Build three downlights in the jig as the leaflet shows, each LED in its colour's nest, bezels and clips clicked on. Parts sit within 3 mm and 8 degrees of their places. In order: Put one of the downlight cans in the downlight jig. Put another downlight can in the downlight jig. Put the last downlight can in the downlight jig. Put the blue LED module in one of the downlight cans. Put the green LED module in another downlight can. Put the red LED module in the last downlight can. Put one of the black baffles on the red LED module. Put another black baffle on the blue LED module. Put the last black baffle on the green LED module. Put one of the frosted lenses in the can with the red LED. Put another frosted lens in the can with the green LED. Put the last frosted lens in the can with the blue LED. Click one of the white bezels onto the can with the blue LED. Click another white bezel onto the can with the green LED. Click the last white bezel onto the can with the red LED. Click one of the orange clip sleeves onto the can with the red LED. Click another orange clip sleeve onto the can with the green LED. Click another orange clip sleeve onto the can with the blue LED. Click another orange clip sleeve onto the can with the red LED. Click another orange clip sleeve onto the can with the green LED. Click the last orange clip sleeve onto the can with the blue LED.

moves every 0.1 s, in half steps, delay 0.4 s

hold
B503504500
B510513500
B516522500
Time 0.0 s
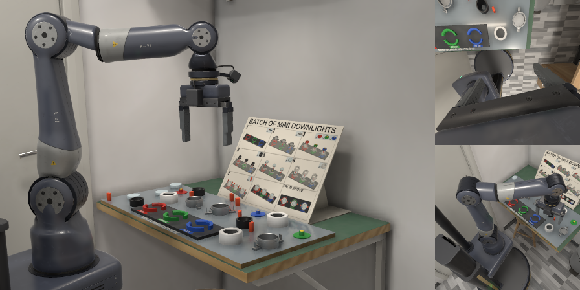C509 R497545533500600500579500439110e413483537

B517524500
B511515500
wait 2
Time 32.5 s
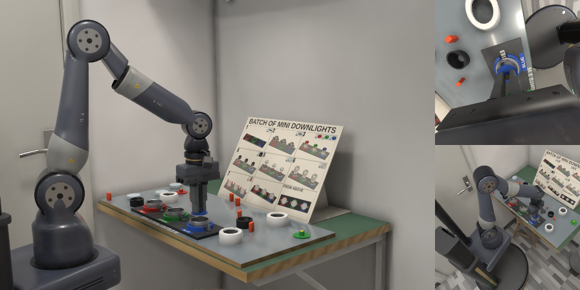C509 R490598575500600500420500439012e428486554

R498518499
R500516500
R500514500
R500512500
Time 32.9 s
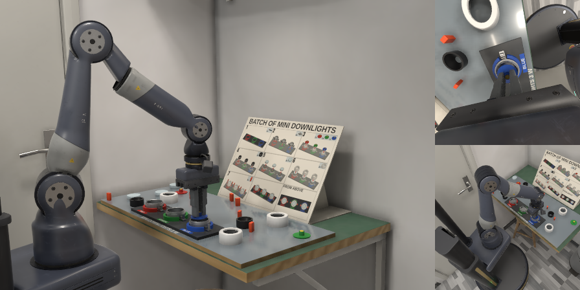C509 R490602575500600500420500439012e431487555

hold
hold
hold
R500500500500500500510
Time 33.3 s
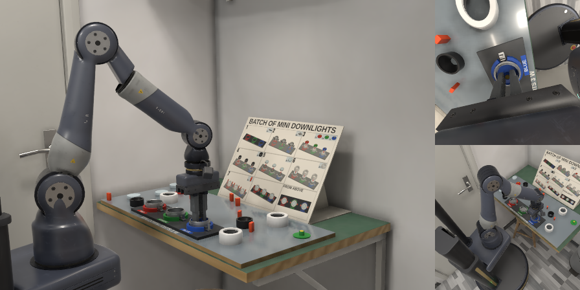C509 R490605575500600500420500439012e433488556

R500500500500500500505
hold
hold
R501488498
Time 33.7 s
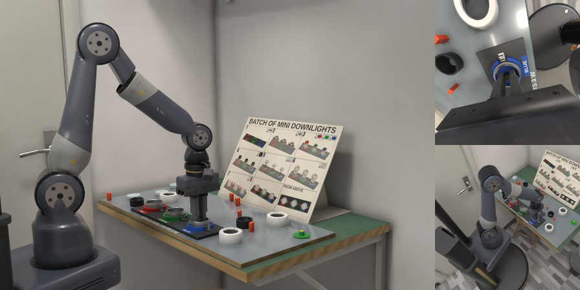C509 R490606575500600500420500439016e433488556

R501466498
R520456493500500500513
R554462484
R588476478
R607490472
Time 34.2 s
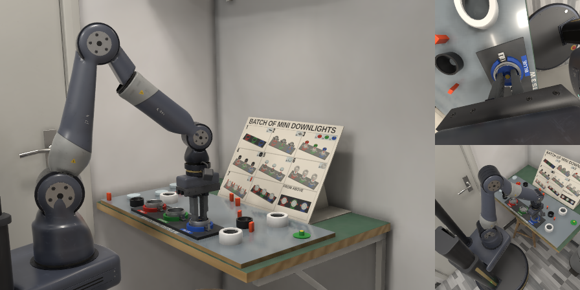C509 R490604575500600500420500439017e431487555

R618498469
R620502468
R620500468
R621500466
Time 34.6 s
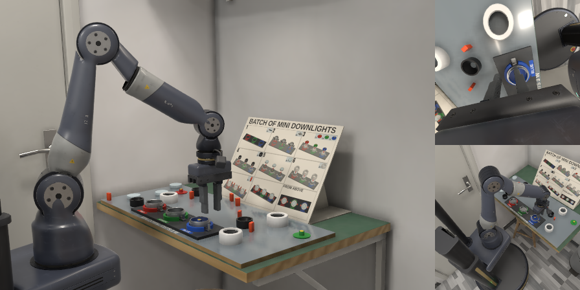C509 R504597571500600500420500439030e440490555

R620502468
R619502470
R601508474
R568520480
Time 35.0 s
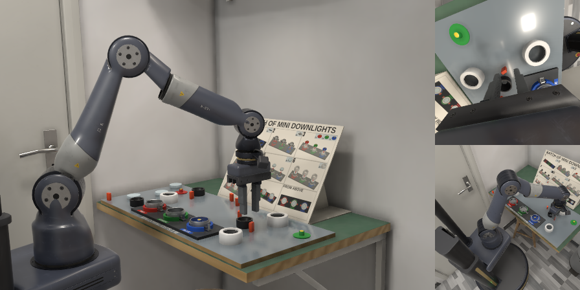C509 R530597565499600500420499439030e459500554

R535520490
R514510496
hold
hold
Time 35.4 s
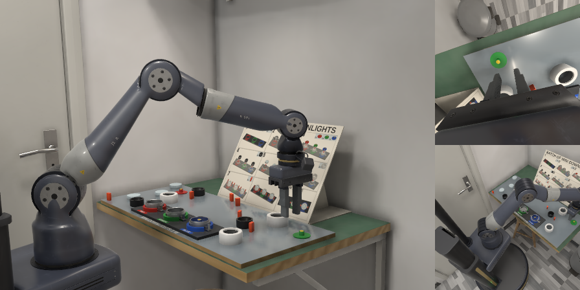C509 R553599559499600500420499439030e475514552

hold
hold
R497498501
hold
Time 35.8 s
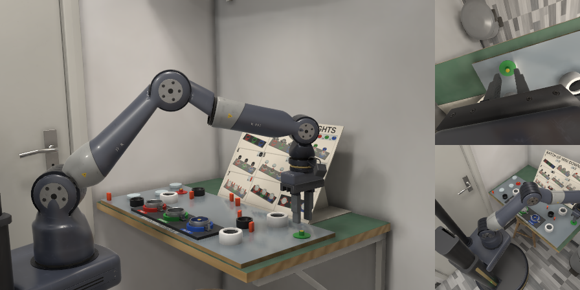C509 R556601558500600500420500439030e476516552

R497498501
R497498501
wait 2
R498518499
R496536498
R496542498
R498534499
R498520499
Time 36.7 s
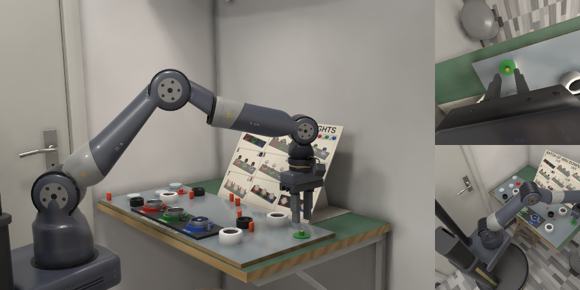C509 R556601558500600500420500439030e476516552

hold
hold
R499498502501500498470
hold
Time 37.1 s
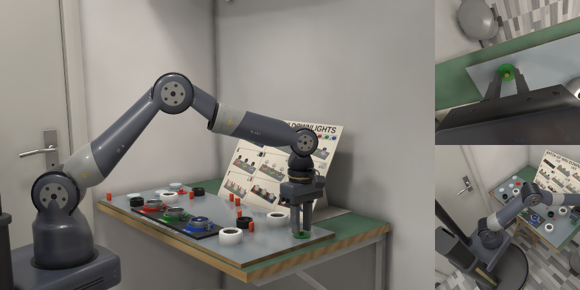C509 R556609558500600500420500439030e478518552

R498498499500500500500
hold
hold
hold
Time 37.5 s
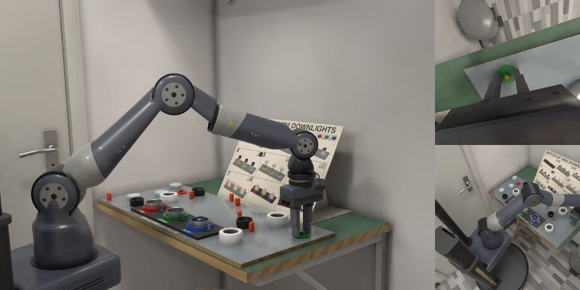C509 R556610558500600500420500439025e478518552

hold
hold
R494476503
R482452508
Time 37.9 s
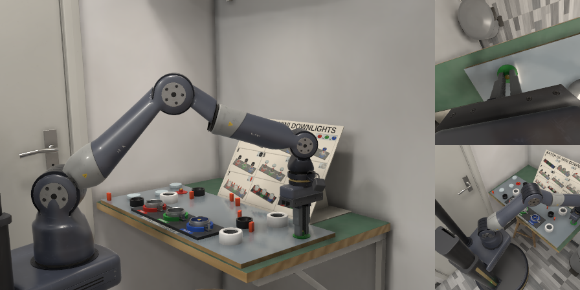C509 R556610558500600500420500439012e478518552

R453442522
R423446535
R403460547
R396476552
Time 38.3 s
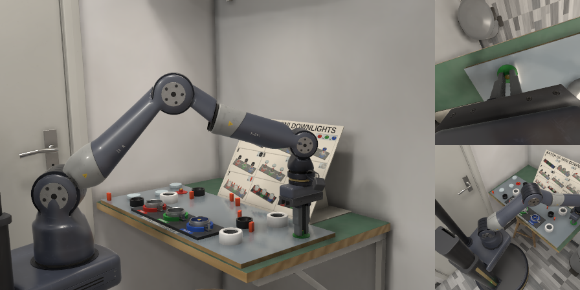C509 R555606558500600500420500439012e476515553

R393488553
R391494552
R391498552
R391498552
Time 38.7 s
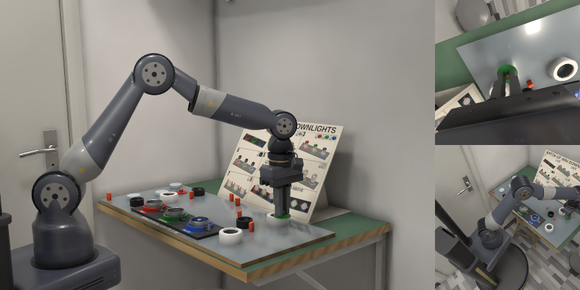C509 R538597566501600500420501439012e460501556

R394500551
R396500552
R391500552
R394498551
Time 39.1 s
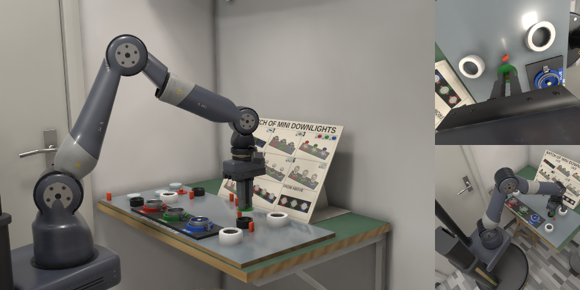C509 R515596578501600500420500439012e444492559

R397498550
R403500547
R422506537
R452510524
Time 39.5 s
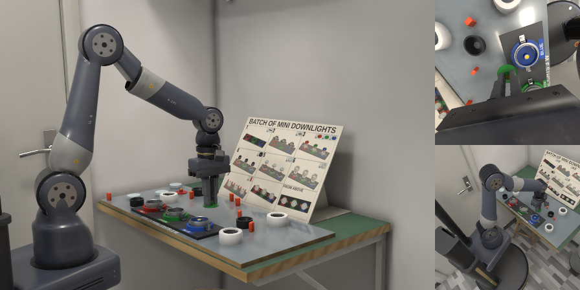C509 R492596589501600500420500439012e429487559

R477508512
hold
R502500501
hold
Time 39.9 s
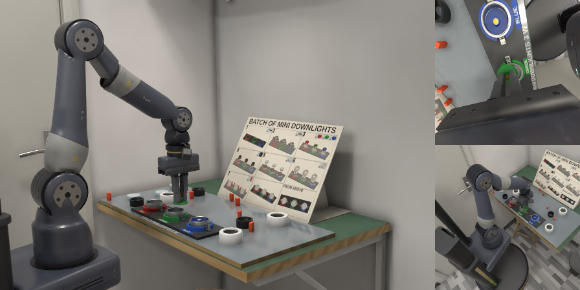C509 R473597598501600500420500439012e421485558

hold
hold
R501500498
R503500499
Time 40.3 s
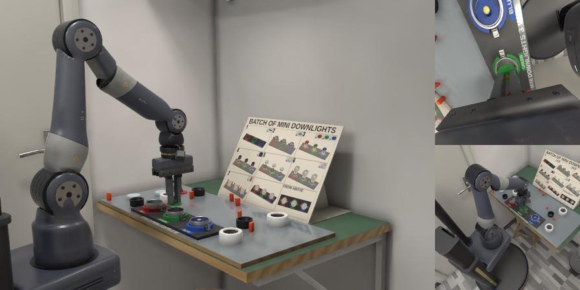C509 R472598599500600500420500439012e421485559

R503500499
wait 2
R499510497
R499518497
R498522499
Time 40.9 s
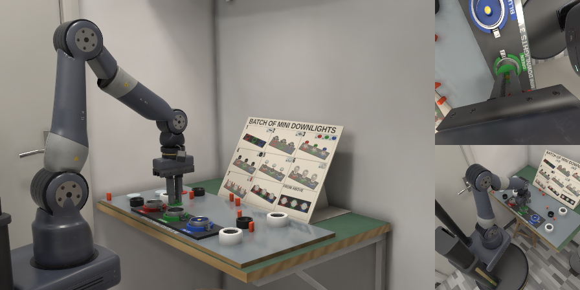C509 R472598599500600500420500439012e421485559

R500520500
R500518500
R501516498
R500514500
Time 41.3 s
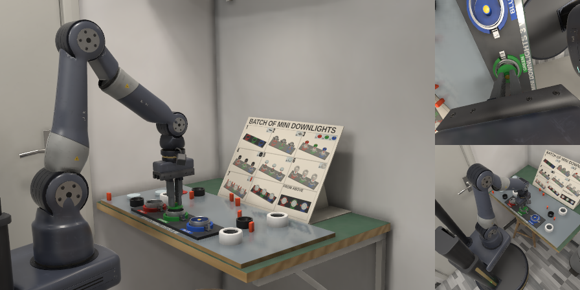C509 R472601599500600500420500439012e423486560

R498512499
hold
R501502498
hold
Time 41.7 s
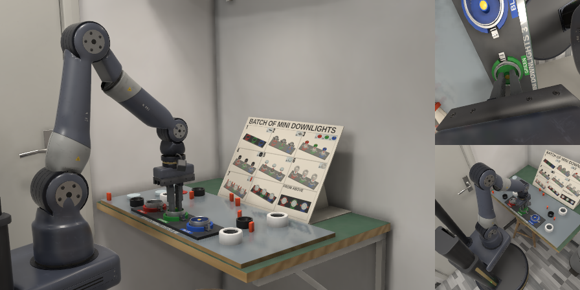C509 R472605599500600500420500439012e425486562

hold
R500500500500500500510
R500500500500500500505
hold
hold
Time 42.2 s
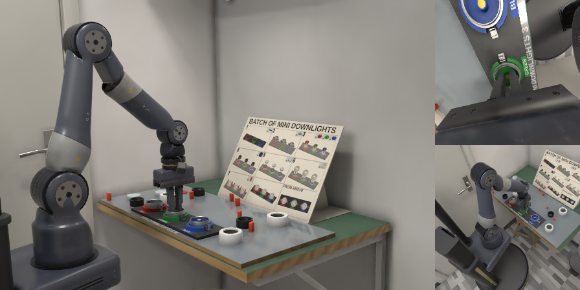C509 R472606599500600500420500439012e426487562

R500496500
R500478500
R501458507500500500513
R500456534
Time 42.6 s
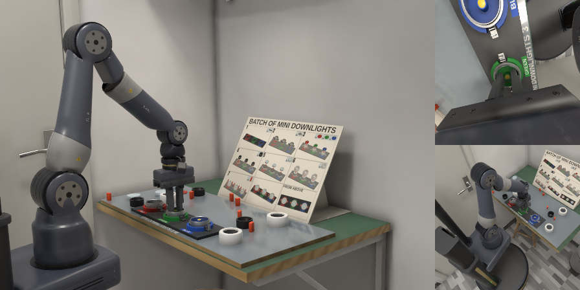C509 R472606599500600500420500439017e426487562

R499468568
R497484597
R498494615
R499500623
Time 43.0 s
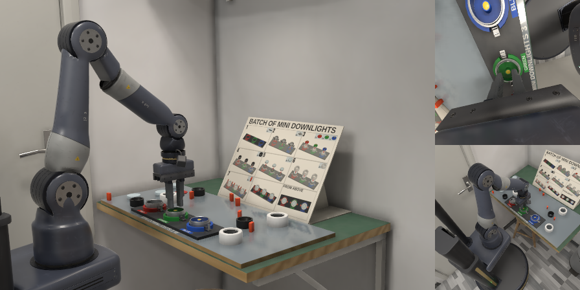C509 R472599602500600500420500440030e423486561

R498500620
R498500620
R498500624
R499500623
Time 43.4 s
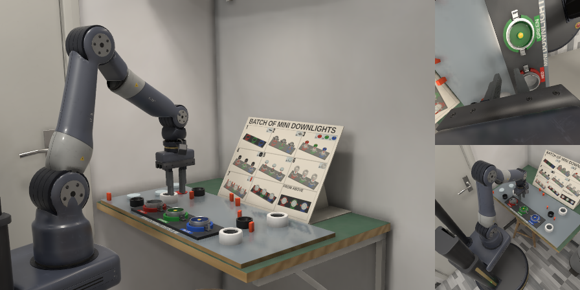C509 R472597625500600500420500439030e428489573

R497500622
R497502617
R499504609
R498514581
